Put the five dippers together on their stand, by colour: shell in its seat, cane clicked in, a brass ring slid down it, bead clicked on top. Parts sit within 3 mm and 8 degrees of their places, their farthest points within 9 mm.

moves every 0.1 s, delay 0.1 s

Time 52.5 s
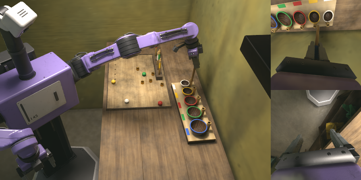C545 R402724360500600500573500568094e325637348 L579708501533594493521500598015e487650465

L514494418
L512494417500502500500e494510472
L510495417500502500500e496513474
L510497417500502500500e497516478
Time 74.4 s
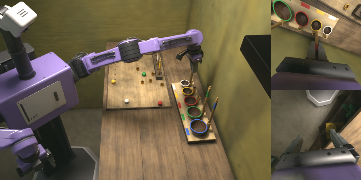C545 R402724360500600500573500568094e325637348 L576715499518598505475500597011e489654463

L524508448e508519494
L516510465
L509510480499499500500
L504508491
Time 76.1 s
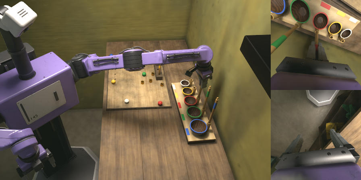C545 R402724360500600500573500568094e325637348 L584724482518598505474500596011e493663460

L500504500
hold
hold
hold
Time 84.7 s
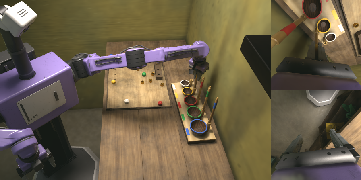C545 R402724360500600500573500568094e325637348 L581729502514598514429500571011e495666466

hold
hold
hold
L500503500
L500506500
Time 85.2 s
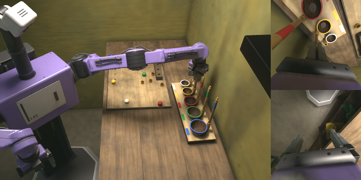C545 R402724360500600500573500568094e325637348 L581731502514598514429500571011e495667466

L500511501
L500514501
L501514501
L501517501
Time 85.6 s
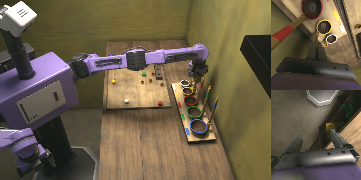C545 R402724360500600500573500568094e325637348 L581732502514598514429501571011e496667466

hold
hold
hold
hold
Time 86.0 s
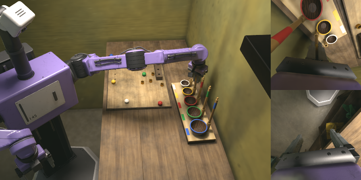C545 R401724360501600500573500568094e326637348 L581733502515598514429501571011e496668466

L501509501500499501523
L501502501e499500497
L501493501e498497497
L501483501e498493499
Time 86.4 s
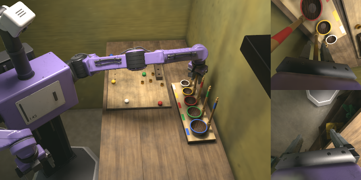C545 R402724360500600500573500568094e325637348 L581733502514598514429500571034e496668466

L501463500e496485504
L499446499e494479507
L496443503e493477509
L494449508e493479509
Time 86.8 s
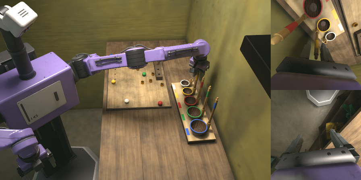C545 R402724360500600500573500568094e325637348 L581723502514598514429500570034e495664467

L487462520
L478474532500501500500
L467488546
L459498555500501500500e489479501
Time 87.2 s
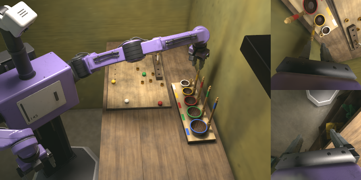C545 R402724360500600500573500568094e325637348 L578709507514598514429500571034e492656469

L455507561500501501500e491484505
L454511564500501501500e494488509
L454514565500502501500e496490515
L454514565e497491519
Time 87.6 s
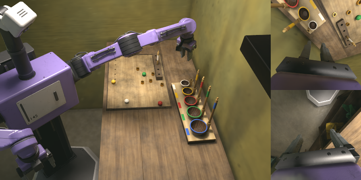C545 R402724360500600500573500568094e325637348 L564709526514598513430501572034e488650470

L454514564e498493524
L454514564500501500500e498495527
L454516563e499498531
L455518562500501500500e500501534
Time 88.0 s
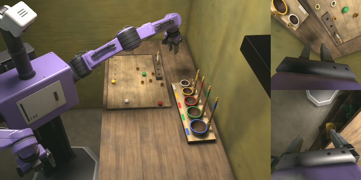C545 R402724360500600500573500568094e325637348 L549714548514598512431501573034e488647478

L461521554
L469523543501501500500
L480520527
L489516515
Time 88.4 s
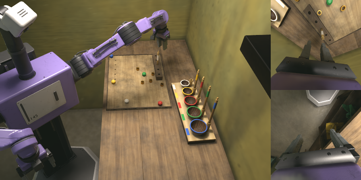C545 R402724360500600500573500568094e325637348 L536720567515598512432501574034e488648489

L495510506
L498506502
hold
hold
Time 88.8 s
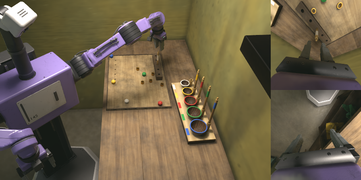C545 R402724360500600500573500568094e325637348 L533725571515598513433501574034e488649492

hold
L500507500
L500515500
L500529499
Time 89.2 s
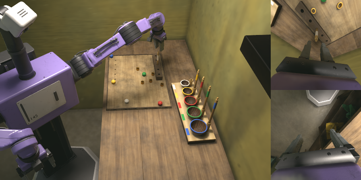C545 R402724360500600500573500568094e325637348 L533726571515598513433500574034e488649492

L500541499e509516505
L500549499e510519506
L499550500e510521508
L499542500500500500500
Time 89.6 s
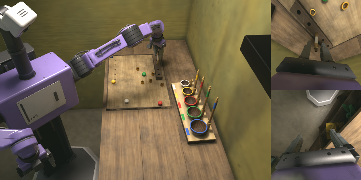C545 R402724360500600500573500568094e325637348 L533739571514598513433500574034e491654493

L499531500
L500517500
L500508499500500500466
hold
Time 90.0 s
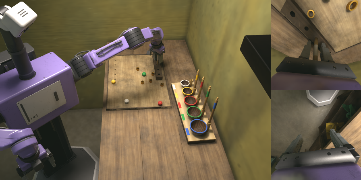C545 R402724360500600500573500568094e325637348 L533750571514598513433500574029e493659495

hold
hold
L500499500
L500492500
L500484500
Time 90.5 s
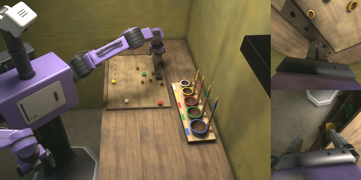C545 R402724360500600500573500568094e325637348 L533750570514598513432500574011e493659495

L501472499
L503466496
L511465487500499500500
L523469475500498500500
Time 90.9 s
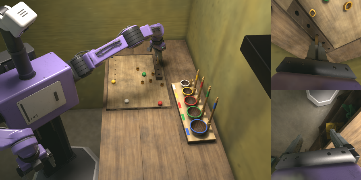C545 R402724360500600500573500568094e325637348 L533741570514598513432500574011e491655494

L536474462500495500500e502497472
L545479452500494500500e505503468
L551482446500493500500
L553484444500492500500
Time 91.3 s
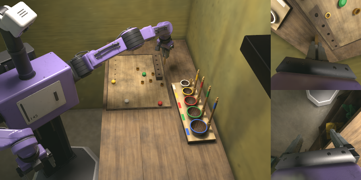C545 R402724360500600500573500568094e325637348 L545732557514598514429500570011e491653486

L553485444500492500500
L553485444500492500500e506513483
L553486443500492500500e507517488
L551488444500492500500e509520494
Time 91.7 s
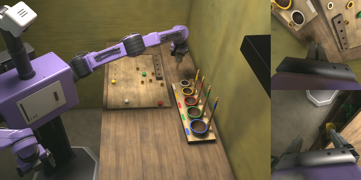C545 R402724360500600500573500568094e325637348 L563727539512598515422500563011e493656478

L545495451499494499500e509522500
L536502461499496499500
L524508475499497499500
L514510486
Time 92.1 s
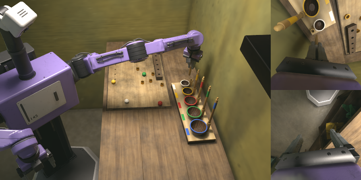C545 R402724360500600500573500568094e325637348 L577726523511598516418500558011e496664477

L506508494
L502505498
hold
L500501500
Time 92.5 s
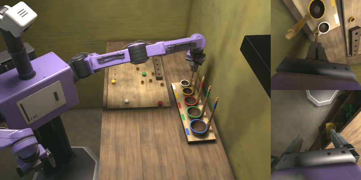C545 R402724360500600500573500568094e325637348 L580728520511598515418500557011e497667477

hold
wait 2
L499503500
L499507501
L499512501
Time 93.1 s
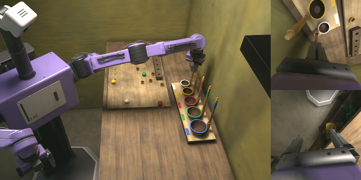C545 R402724360500600500573500568094e325637348 L580729520511598515418500557011e497667478

L499516500
L500515500
L500513500
hold
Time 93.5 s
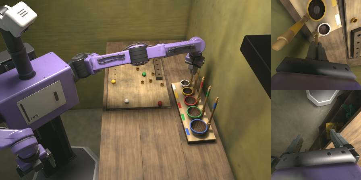C545 R402724360500600500573500568094e325637348 L579734520511598515418500557011e498669477

hold
hold
hold
L500503500
L500506500
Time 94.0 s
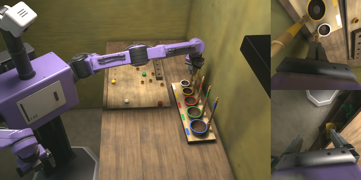C545 R402724360500600500573500568094e325637348 L579735521511598515418500557011e498670477

L500511500
L500514501
L500514501
L500516501
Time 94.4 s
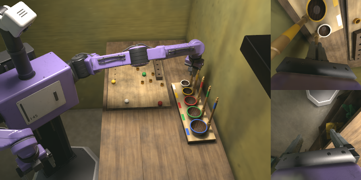C545 R402724360500600500573500568094e325637348 L579737521512598516418501557011e498671477

L501516501
hold
hold
L501508501499500501523
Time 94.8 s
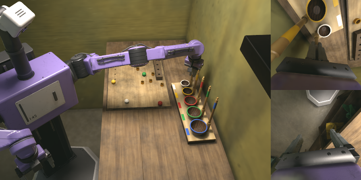C545 R401724360501600500573500568094e326637348 L579737520512598516418501557011e498671477

L500501501
L501492501
L501482501
L500462500
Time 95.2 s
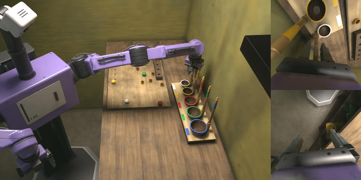C545 R402724360500600500573500568094e325637348 L580737521511598515418500557034e498670477

L498445500e494480504
L494441501499499501500
L490449503498498502500
L478466506495495504500
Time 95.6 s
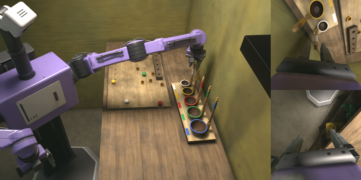C545 R402724360500600500573500568094e325637348 L579720520511598515418501557034e496664478

L465482509491491506495
L448499512484486509500
L435511513478481511500e486473513
L427521514473478512500e486476521
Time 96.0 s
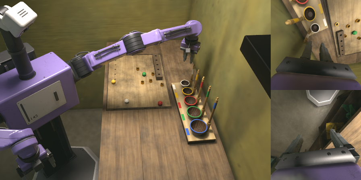C545 R402724360500600500573500568094e325637348 L567714524503600504412501547029e493655480

L425526514470476512500e485478528
L425528514469476510500e484481536
L427528514468476508500e483484542
L432531512468476506500e484492546
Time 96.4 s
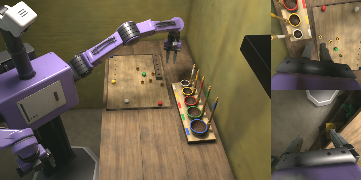C545 R402724360500600500573500568094e325637348 L542722529495595470402501522029e487647488

L440536510469477504500e488502549
L453548507469477501500e497520548
L466557505471478499500e506536546
L479560503476482498500e509543540
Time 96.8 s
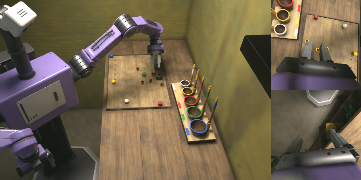C545 R402724360500600500573500568094e325637348 L523735532504578438400501494029e483647503

L488554502483487498500e509542531
L494540501491492499500e508533518
L497526500496496499500e506522508
L499514500
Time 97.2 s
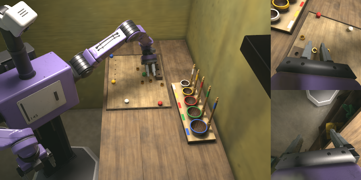C545 R402724360500600500573500568094e325637348 L519752533516565425402500480029e486660515

L499507499
L500503500
hold
hold
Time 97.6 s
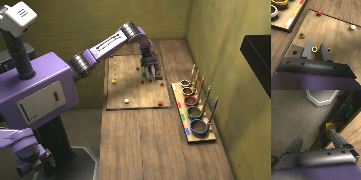C545 R402724360500600500573500568094e325637348 L519755533517564425402500479029e487664515

hold
L500506500
L500512500
L500517500
L501518500
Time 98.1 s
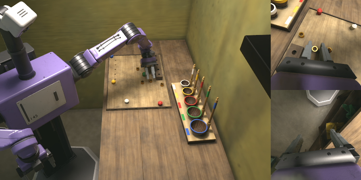C545 R402724360500600500573500568094e325637348 L519757533516564425402500479029e487665516

L500513500
L500507500500500500471
hold
hold
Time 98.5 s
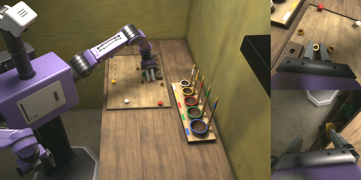C545 R402724360500600500573500568094e325637348 L519761533516564425402500479020e487668518

hold
L500498500
L500491499
L502481496500499500500
L510465486500497500500
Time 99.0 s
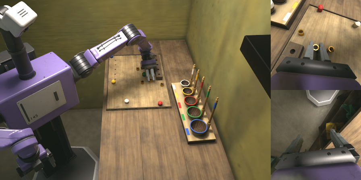C545 R402724360500600500573500568094e325637348 L519760533517564425402500479020e487667517

L518453473500495500500
L528447459500491500500e495453459
L535447449500487500500e493453452
L539451443499483500500e489456448
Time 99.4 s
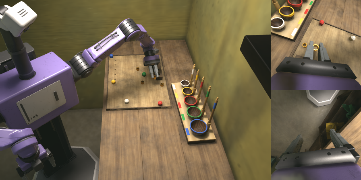C545 R402724360500600500573500568094e326637348 L526745524522565427404501472020e487656509

L542455440499482500500e486460447
L542458439499482500500e483465447
L543459439500482500500e480469446
L543460439500481500500e478474445
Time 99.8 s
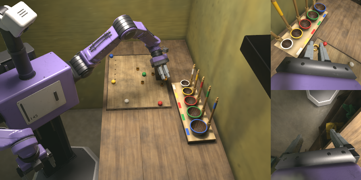C545 R402724360500600500573500568094e326637348 L540730504536564433412500453020e483642491

L543460438500481500500e476479445
L543461438499481500500e476485446
L543461439499481500500e476490446
L543460439500481500500e476496447
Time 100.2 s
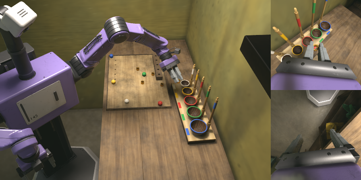C545 R402724360500600500573500568094e326637348 L554717483550565442424500435020e475634473

L543460439500482499500e477501448
L543460439500482499500e479506451
L543460439500482499500e483511453
L543461438500482499500e488516457
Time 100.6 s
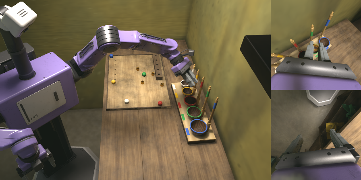C545 R402724360500600500573500568094e325637348 L569704463561565454440500420020e468634455

L543463439500483499500e493521461
L540469442500486499500e501523470
L535477448500491499500e507523478
L526488462500495499500
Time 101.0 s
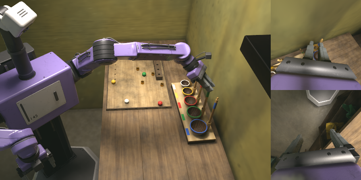C545 R402724360500600500573500568094e325637348 L582692443568565466455500411020e465640442

L517498476
L509503490
L504503497
hold
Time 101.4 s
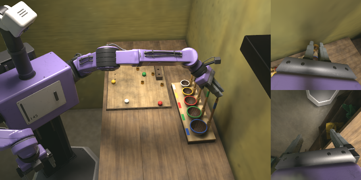C545 R402724360500600500573500568094e325637348 L588691434570564468458500409020e467645439

L500501500500500500500
hold
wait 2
L499504501
L498509501
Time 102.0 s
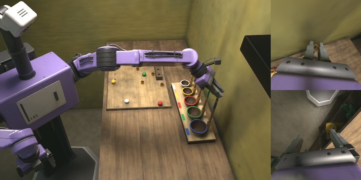C545 R402724360500600500573500568094e326637348 L588692434570564468458500409020e468645439

L498520500
L499531500e504509496
L500543500e507513495
L500552500e510517494
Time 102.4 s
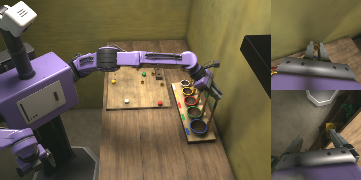C545 R402724360500600500573500568094e325637348 L588697434570564468458500409020e468646438

L500557500e512518495
L500559500e513521495
L500559501e514523496
L499558501e515525497
